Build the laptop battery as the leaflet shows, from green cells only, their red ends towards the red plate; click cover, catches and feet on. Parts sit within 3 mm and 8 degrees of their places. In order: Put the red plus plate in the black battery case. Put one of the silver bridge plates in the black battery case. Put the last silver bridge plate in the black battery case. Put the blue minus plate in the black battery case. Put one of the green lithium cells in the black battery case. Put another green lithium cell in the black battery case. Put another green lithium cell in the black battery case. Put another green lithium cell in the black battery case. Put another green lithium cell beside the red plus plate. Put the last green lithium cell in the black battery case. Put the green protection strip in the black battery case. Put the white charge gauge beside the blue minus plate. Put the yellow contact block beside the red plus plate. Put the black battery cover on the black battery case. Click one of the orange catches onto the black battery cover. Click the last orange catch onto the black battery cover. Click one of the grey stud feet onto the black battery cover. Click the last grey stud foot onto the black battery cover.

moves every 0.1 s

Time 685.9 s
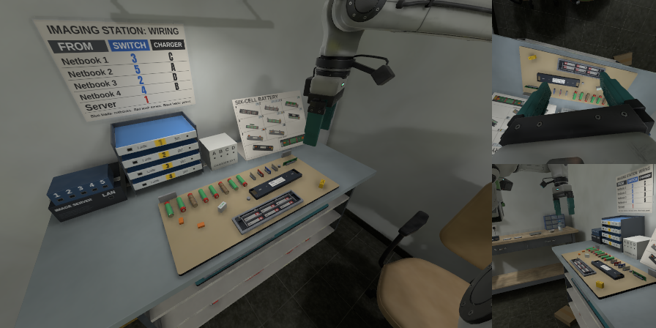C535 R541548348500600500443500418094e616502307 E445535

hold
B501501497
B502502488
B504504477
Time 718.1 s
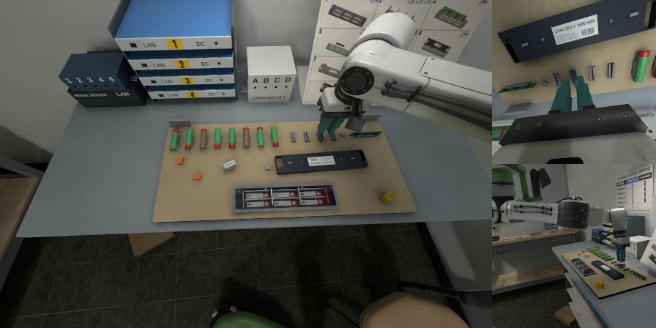C565 R555608326500600500400500497016e605538256 E518565

R500512500
R499515500e498505501
R500514500
R500508500
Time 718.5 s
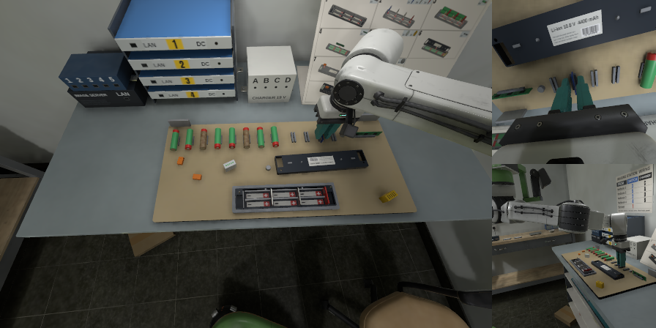C565 R555614326500600500400500497016e604540257 E518565

hold
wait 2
R500500499500500500485
hold
hold
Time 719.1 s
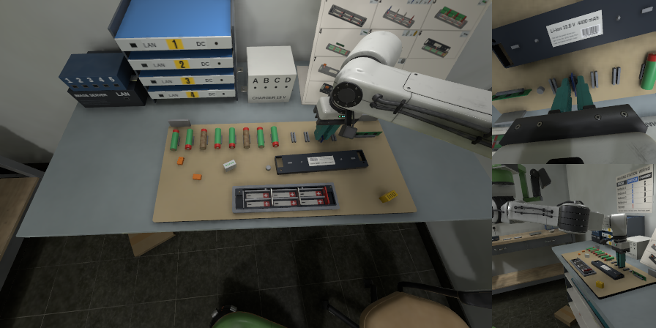C565 R555614326500600500400500497011e604541257 E518565

hold
hold
hold
R500498500
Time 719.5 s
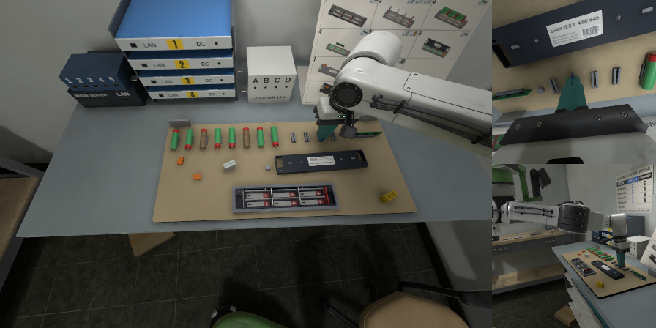C565 R555614326500600500400500497002e604541257 E518565

R500490500
R498481498
R489476490
R478476481
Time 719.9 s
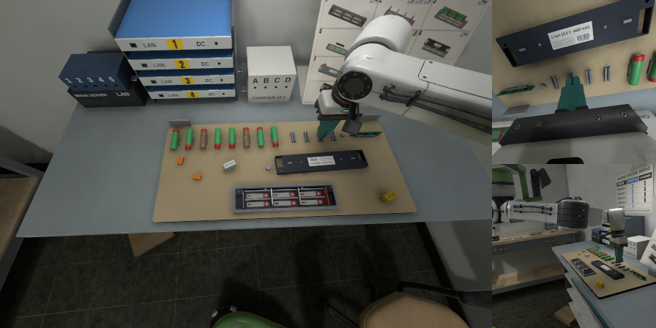C565 R552606323500600500400500497002e605538256 E518565

R467482473e501489501
R461488467
R458495464
R458498464
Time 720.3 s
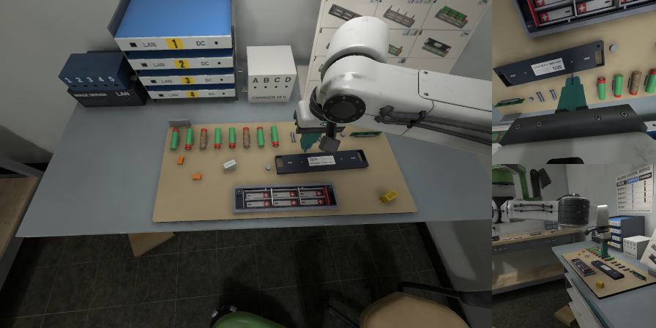C565 R536602310500600501400500497002e605535257 E518565

R457500463e488505511
R457500463e486503513
R457499464e483505515
R458500464e479506517
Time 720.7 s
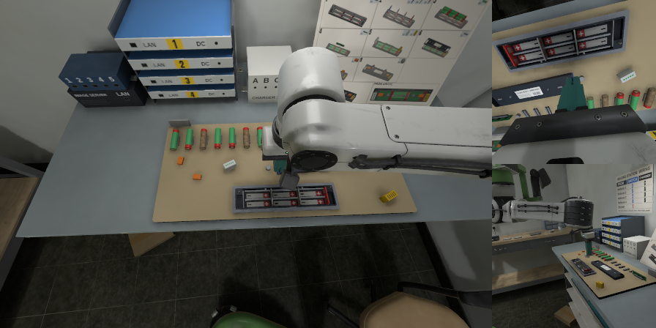C565 R517602294500600501400500497002e599538263 E518565

R458501464e475506519
R459502465
R465508470
R473515477
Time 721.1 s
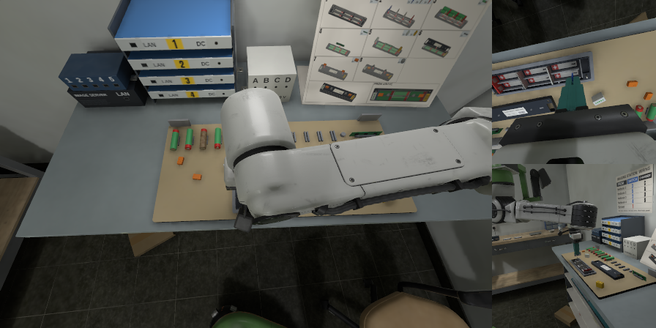C565 R501604281500600500400500497002e588541270 E518565

R485518487
R495517496
R500510500
hold
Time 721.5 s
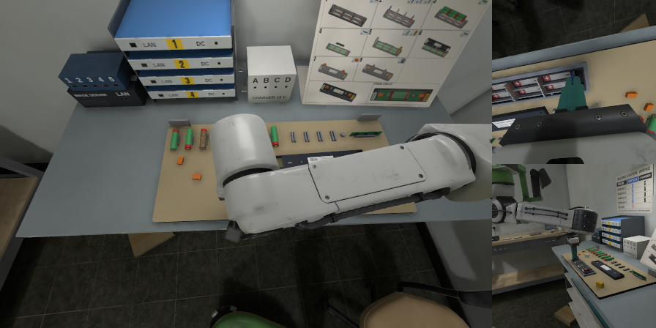C565 R499610279500600500400500497002e584547271 E518565

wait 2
R500500500
R500501499
R501502499
R501503499
R500504500
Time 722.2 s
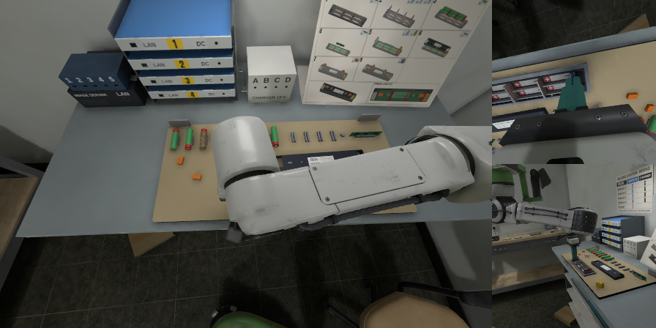C565 R499611278500600500400500497002e585547271 E518565

R499505500
R500500500
hold
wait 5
R499500500
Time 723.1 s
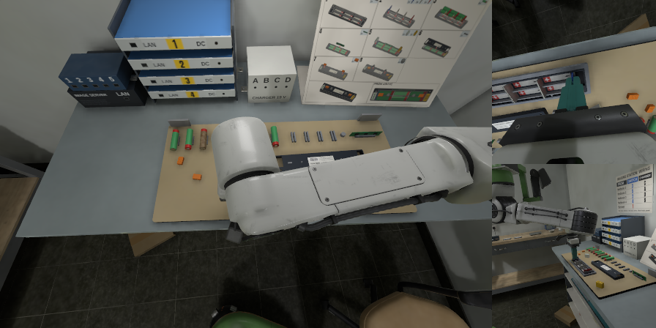C565 R499611278500600500400500497002e585547271 E518565

hold
hold
R500501500
hold
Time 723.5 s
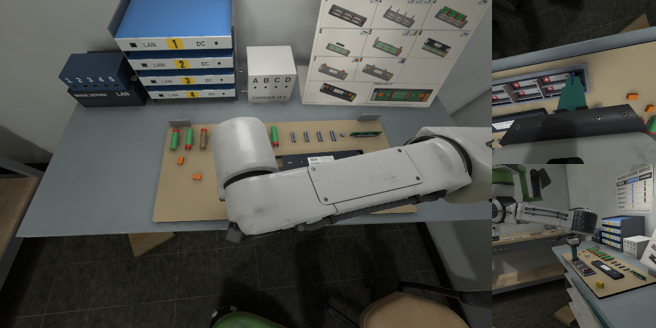C565 R499611278500600500400500497002e584548271 E518565

R500502500
R500503500
R500503500
R500503500
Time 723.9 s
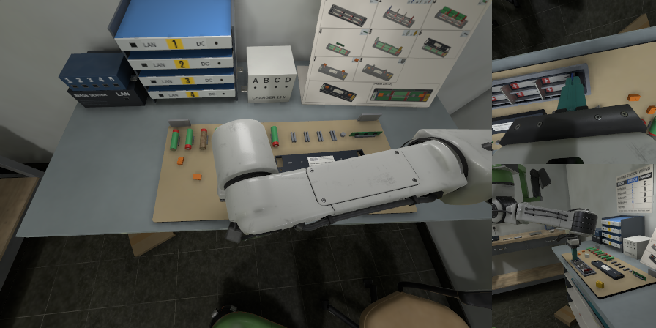C565 R499612278500600500400500497002e584548271 E518565

R500503499
hold
R500500500
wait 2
R500500500500499500540
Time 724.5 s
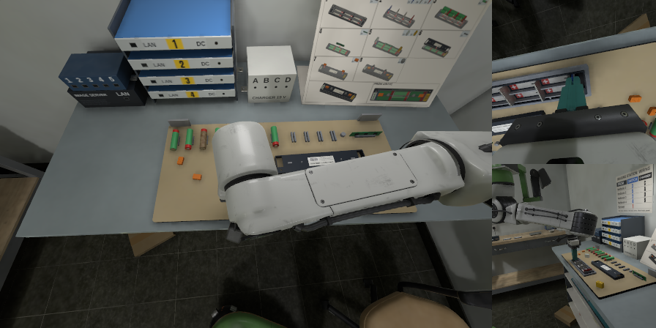C565 R499613278500600500400500497002e584549271 E518565

R500500500500499500540
R500500500500500500540
R500500500500500500540
R500500500500500500540
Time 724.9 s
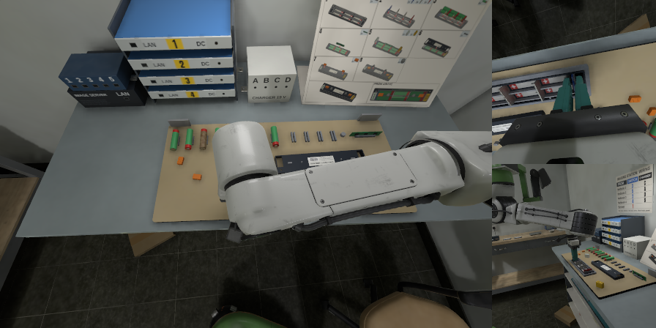C565 R499613278500600500400500496016e584549271 E518565

R500500499500500500540
R500500499500500500540
R500499500500500500538
hold
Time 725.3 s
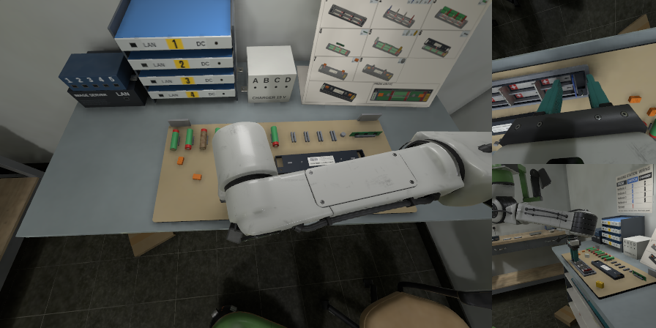C565 R499613278500600500400500496052e584549271 E518565

hold
hold
hold
hold
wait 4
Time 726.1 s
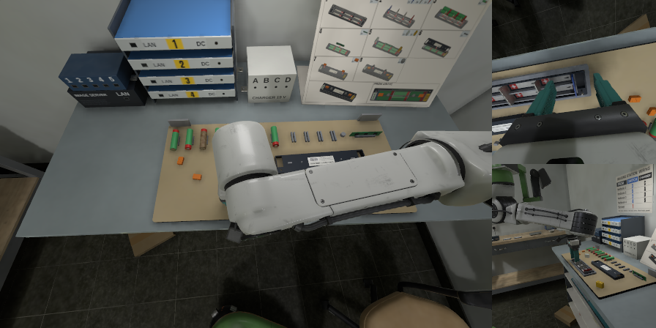C565 R499613278500600500400500496072e584549271 E518565

R500493500
R499484500500498500500
R491478507500491500500
R480478517500483500500
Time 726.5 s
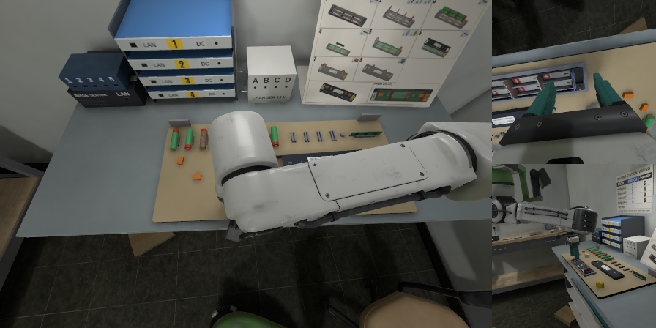C565 R497608280500600500400500491072e583545272 E518565

R471485526500477500500e471482519
R466493530500472500500e466486519
R465497530500470500500e464489517
R466499529500470500500e465492514
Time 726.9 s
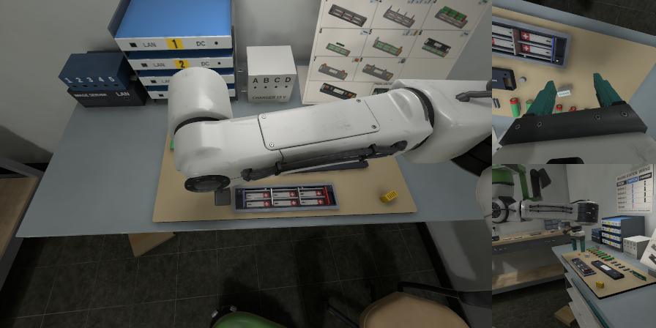C565 R484604291500600500411500454072e569539280 E518565

R468499528500470500500e465493512
R468500528500469500500e465494510
R468499527501469500500e466495508
R469499528501470501500e464494507
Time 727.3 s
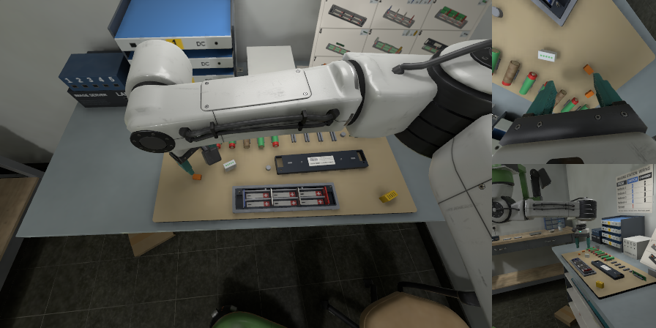C565 R470604303500600499441500420072e554537285 E518565

R468500528501470501500
R466500529501469500500
R465500529501471500500
R467501529500474500500
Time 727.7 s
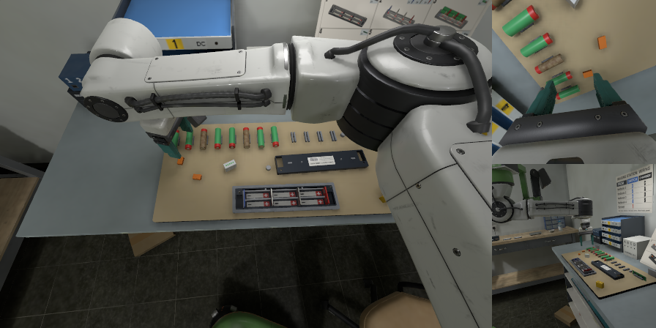C565 R456604316500600500481500402072e536535286 E518565

R474506523500479500500
R482512515501486500500
R492510508501493501500
R498504503501497501500
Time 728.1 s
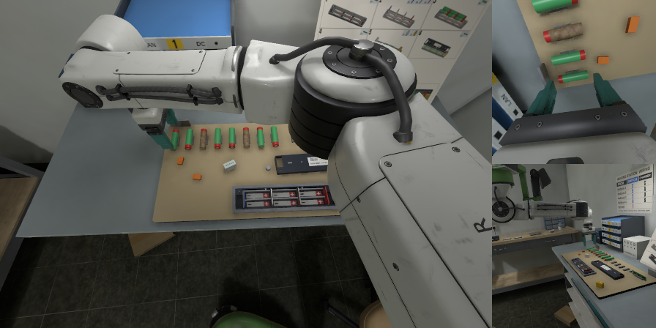C565 R448607323500600499503499400072e524538285 E518565

hold
hold
R500506500e499500500
R500511500e497501500
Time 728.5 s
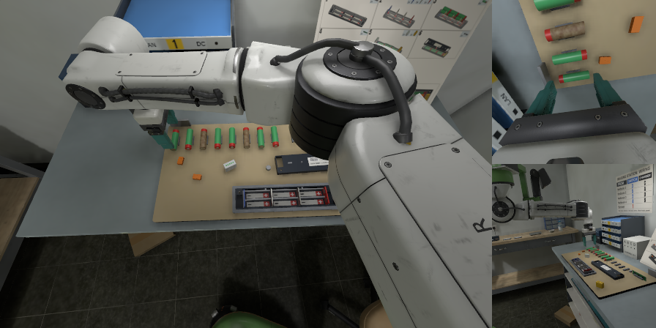C565 R448608323499600500504500400072e524538285 E518565

R500514500e497506499
R500512500
R500508500
hold
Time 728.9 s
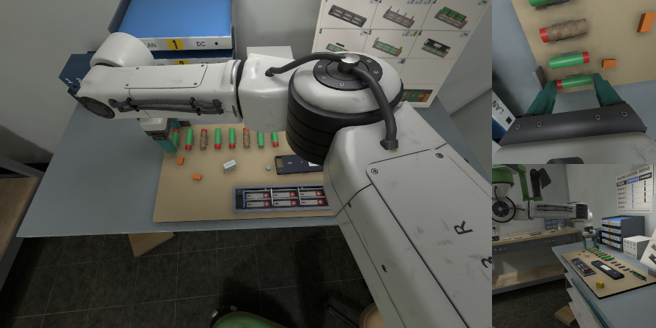C565 R448613323499600500504500400072e524540285 E518565

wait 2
R501500499500500499490
hold
R500499500500500500500
hold
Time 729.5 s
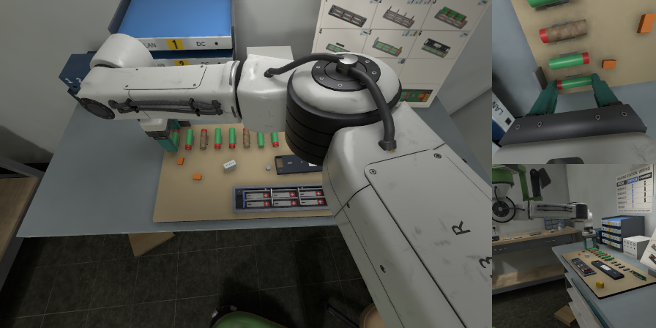C565 R448613323500600500504500400065e523540285 E518565

hold
hold
R500495500
R500487500
R504478497500503500500
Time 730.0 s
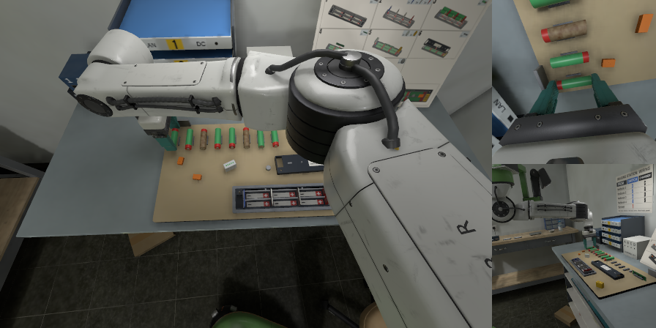C565 R448611323500600500504500400065e524539285 E518565

R510472492500508500500
R521475484501515500500e531485505
R532485475501522500500e545491503
R539495469501527500500e548497501
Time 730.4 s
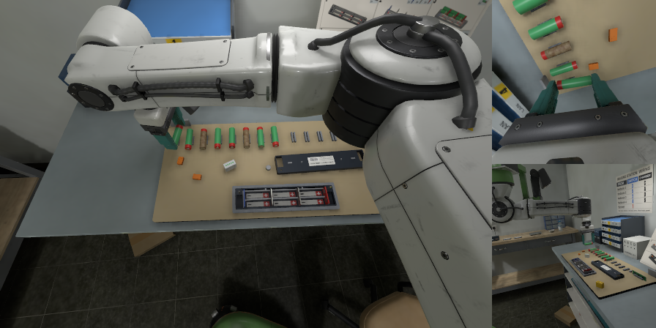C565 R456601317500600502483502401065e537534287 E518565

R540499468501529499500e548500497
R539500469501530499500e543502495
R537500471501530499500e538502494
R536501472500530499500e535502493
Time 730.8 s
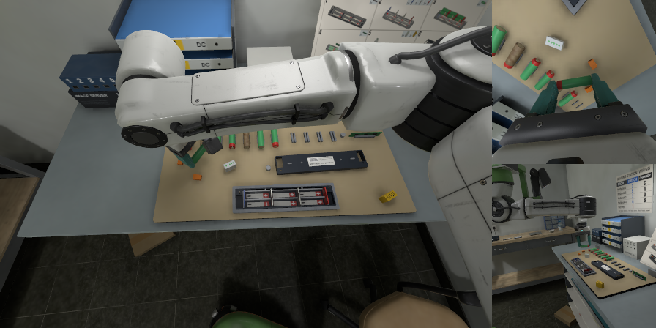C565 R472602304502600504443504418065e555535285 E518565

R536500472500530499500
R537499471500530499500
R537500471500530498500
R538501470500530498500
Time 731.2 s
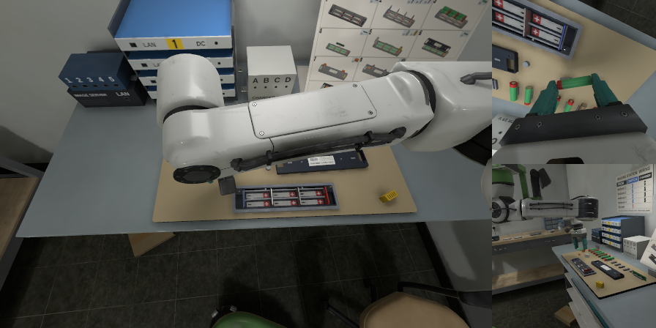C565 R488601292505600503413506450065e571536280 E518565

R539501468500529498500e536503484
R538502469500526498500e534502483
R534504473500522498500e530504483
R525509481500516499500e521507486
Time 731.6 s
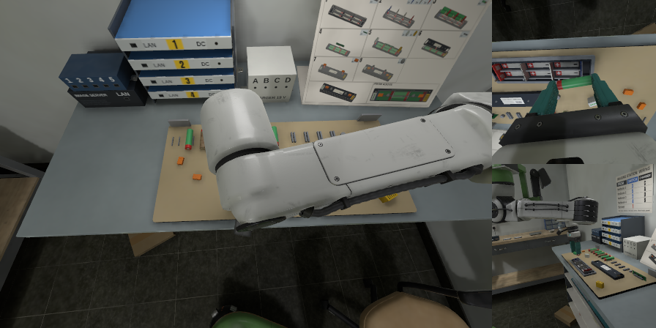C565 R504602280508600502401508487065e585538273 E518565

R514512489499510499500
R505511495499505500500
R501505498500502500500
hold
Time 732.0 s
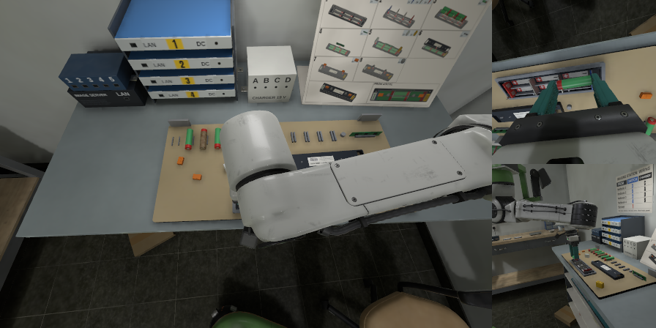C565 R507606276508600500400508497065e588541270 E518565

R500499500
hold
R500500500
R500502499500500499500
R501503499500501499500
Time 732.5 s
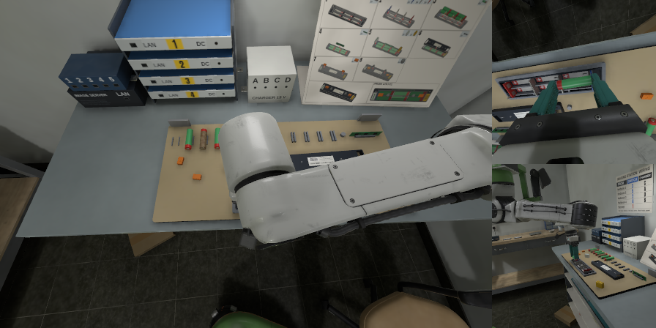C565 R507607276509600500400509497065e588541271 E518565

R500503499
R500503499
R499503500
R499502500500500501500
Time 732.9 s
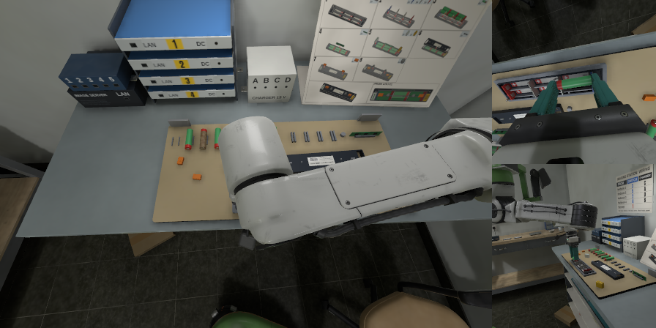C565 R507608276509600500400509497065e588542270 E518565

R499502500500500504500
R500502499500500507500
R501503500500500506500
R501504500500500504500
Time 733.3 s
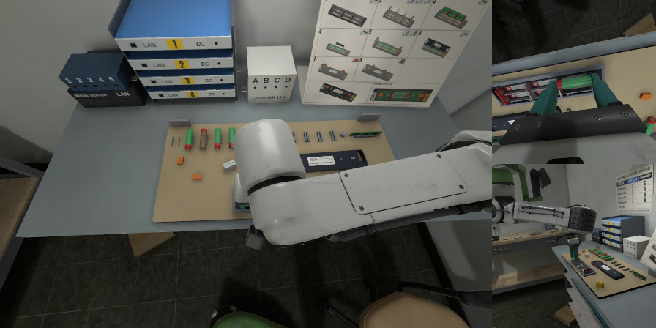C565 R507609276501600500400501497065e592545267 E518565

R500505500
R500504499
R500502500
hold
hold
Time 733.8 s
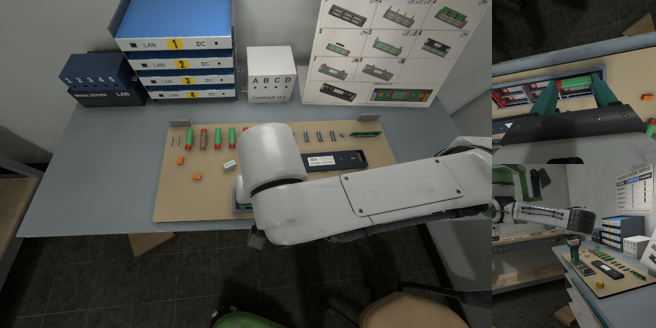C565 R508611276501600500400501497065e592546266 E518565

hold
R500500500500500500508
hold
hold
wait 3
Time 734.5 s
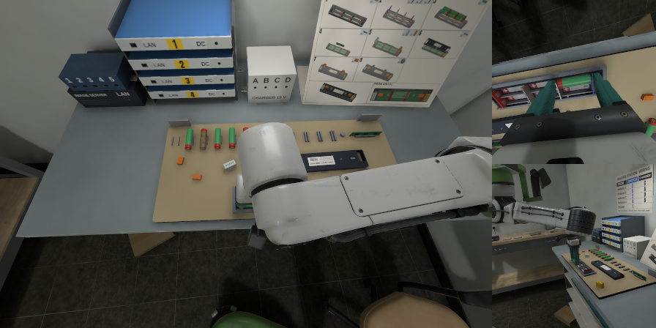C565 R508611276501600500400501497073e592546266 E518565

R499495500500501500500
R497487502500504500500
R491483508500509500500
R481484518500516500500
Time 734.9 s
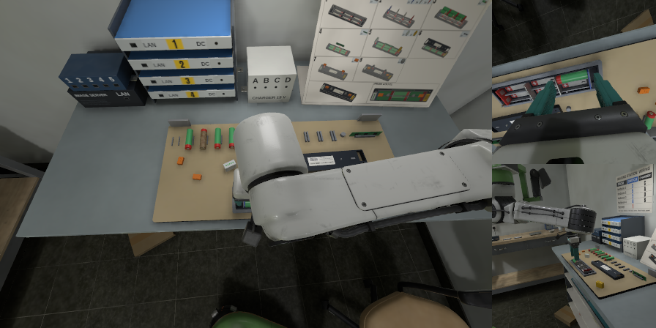C565 R506607278500600500400500504073e591545267 E518565

R471489526499522500500e471497520
R466494530500526500500e465499521
R466497531500529500500e463502519
R467499530500530500500
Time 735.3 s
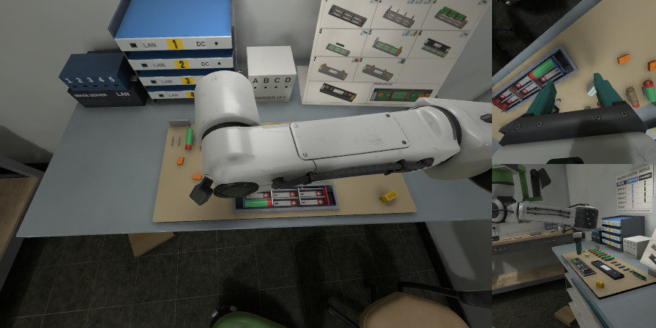C565 R493604290501600499408501540073e577544276 E518565

R468500529500530500500
R468500528501529500500
R468500528501529501500
R468500528501530501500e466500509
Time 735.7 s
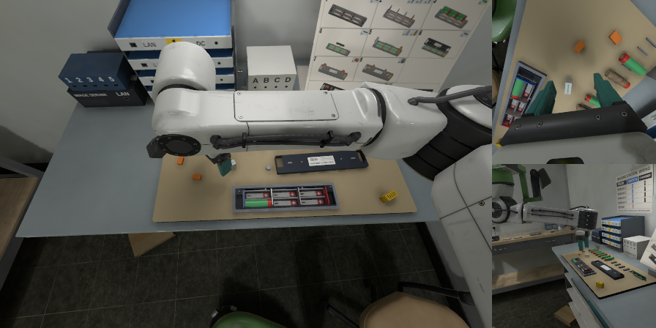C565 R479604302500600499434501575073e562547281 E518565

R468499529501530500500
R467499531501529500500
R466501531501528500500
R467501530501526500500e458497504
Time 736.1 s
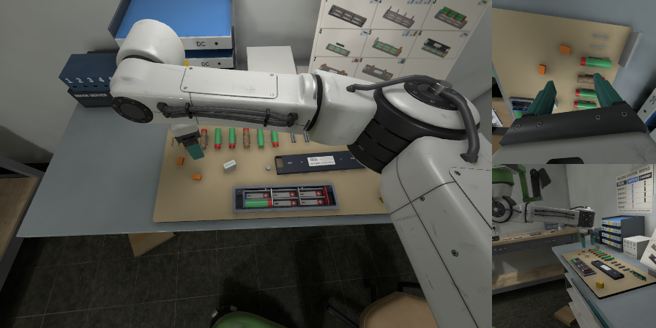C565 R465604315500600499472501596073e545547284 E518565

R472504525501521500500e463497502
R481509518501514500500e474502499
R489510510501508501500e485504499
R496506505
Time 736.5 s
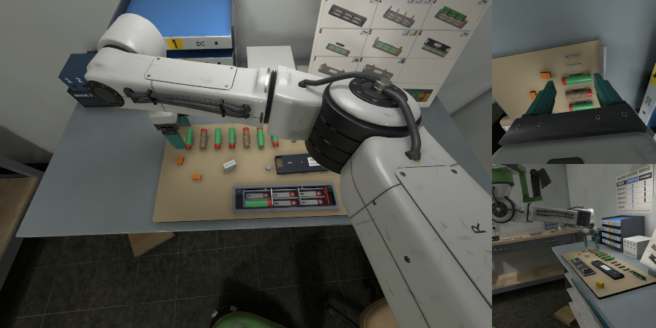C565 R456607323500600499495501600073e532547284 E518565

R500501502501501500500
hold
hold
R500505500
